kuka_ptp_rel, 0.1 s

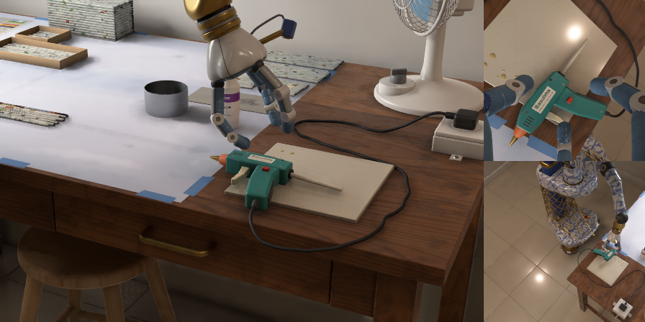R joints 0 67 -45 62 19 49 142, 629 -335 842, 2 -47 -88, -99 -15 5, 67, tips 0 -46 147, 35 20 147, -34 20 147. Torso joints 502. Camera -370 -750 1282, 83 38 -42, 42 -91 2

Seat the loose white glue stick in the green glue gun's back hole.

PTP_REL {A1 -1.58, A2 1.17, A3 -1.24, A4 -0.13, A5 -1.01, A6 0.18, A7 1.43}
GRIP(52.4)
SET_thumb({thumb_x 0.0, thumb_y -4.2, thumb_z -1.0})
SET_index({index_x -6.6, index_y -3.5, index_z -2.0})
SET_middle({middle_x 6.5, middle_y -4.3, middle_z -2.0})
